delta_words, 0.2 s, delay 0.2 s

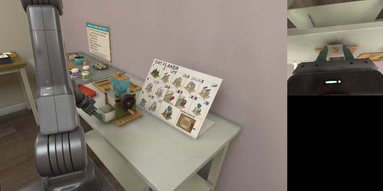R -222 524 761, 41 84 36, -65 0 76, 49. Base. Camera 1431, 1 47 88, 100 -2 0

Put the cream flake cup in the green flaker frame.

R right 3 away 4 close 5
